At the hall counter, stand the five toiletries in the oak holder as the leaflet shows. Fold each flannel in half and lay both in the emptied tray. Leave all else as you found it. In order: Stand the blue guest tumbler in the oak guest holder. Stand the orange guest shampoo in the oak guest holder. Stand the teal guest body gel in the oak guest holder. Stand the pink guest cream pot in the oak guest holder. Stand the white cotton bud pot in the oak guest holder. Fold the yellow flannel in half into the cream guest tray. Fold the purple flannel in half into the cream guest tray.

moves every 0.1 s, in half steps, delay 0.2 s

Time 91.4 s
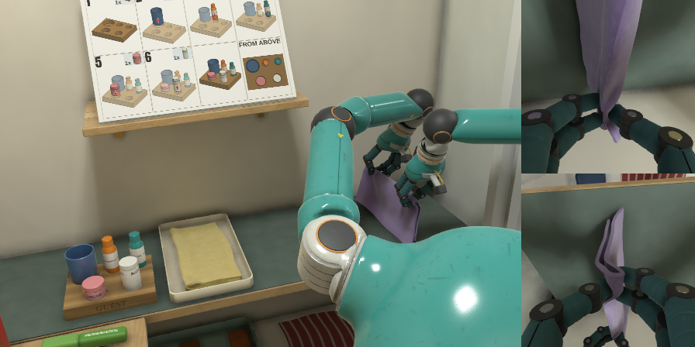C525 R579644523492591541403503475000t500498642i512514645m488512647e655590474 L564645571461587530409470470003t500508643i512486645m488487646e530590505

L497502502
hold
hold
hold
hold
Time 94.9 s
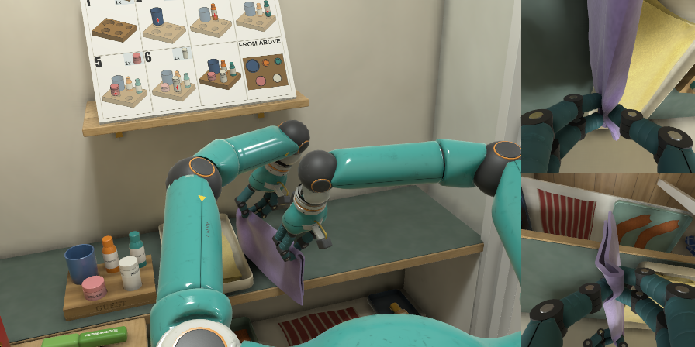C525 R506644474482591538412503452000t500498642i512514645m488512647e592590445 L480644517453586520420469448003t500508644i512487644m488489646e464590444

hold
hold
hold
hold
hold
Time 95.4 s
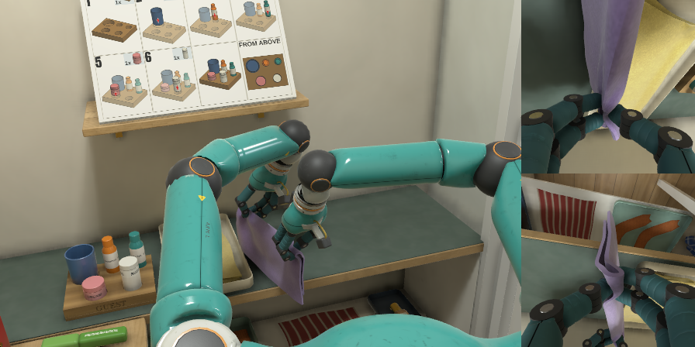C525 R506644474482591538412503452000t500498642i512514645m488512647e591590445 L480643517453586521420469448003t500508644i512487645m488489646e464590444

hold
hold
hold
hold
hold
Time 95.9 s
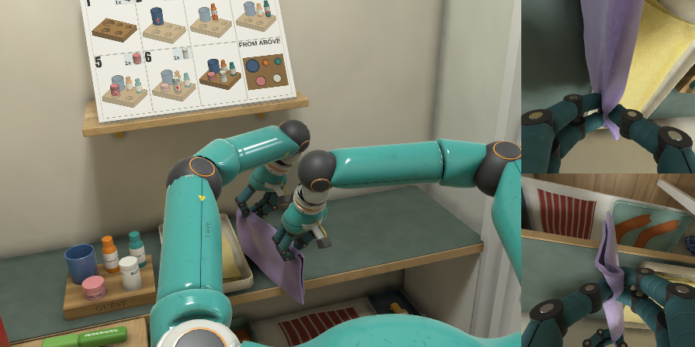C525 R506644474482591538412503452000t500498642i512514645m488512647e591590445 L480643517453586521420469448003t500508644i512487645m488489646e464590444

hold
hold
hold
hold
hold
